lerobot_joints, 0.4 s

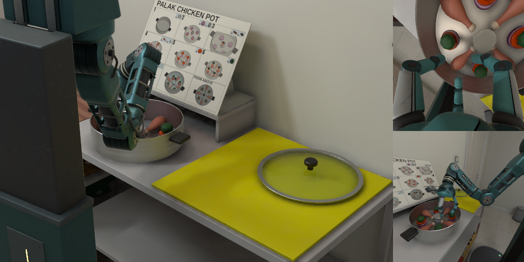R joints -16 24 107 53 -110 129, 440 215 117, -4 16 -99, 11 -98 -17, 61, tips 0 -39 152, 34 20 153, -34 20 152. Torso joints 701. Base. Camera -947 -932 978, 76 47 -46, 53 -85 1
{"j1.pos": -16.0, "j2.pos": 24.0, "j3.pos": 106.7, "j4.pos": 53.3, "j5.pos": -109.9, "j6.pos": 128.6, "grip.pos": 42, "thumb_x.pos": 0.0, "thumb_y.pos": -38.8, "thumb_z.pos": 152.3, "index_x.pos": 34.0, "index_y.pos": 19.6, "index_z.pos": 152.8, "middle_x.pos": -33.8, "middle_y.pos": 19.5, "middle_z.pos": 152.3, "t1.pos": 701.1, "forward.pos": 0.0, "left.pos": 0.0, "turn_left.pos": 0.0}

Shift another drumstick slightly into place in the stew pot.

{"j1.pos": -14.7, "j2.pos": 21.4, "j3.pos": 114.4, "j4.pos": 52.1, "j5.pos": -112.0, "j6.pos": 134.9, "grip.pos": 42, "thumb_x.pos": 0.0, "thumb_y.pos": -38.8, "thumb_z.pos": 152.3, "index_x.pos": 33.9, "index_y.pos": 19.4, "index_z.pos": 152.9, "middle_x.pos": -34.0, "middle_y.pos": 19.5, "middle_z.pos": 152.2, "t1.pos": 701.1, "forward.pos": 0.0, "left.pos": 0.0, "turn_left.pos": 0.0}
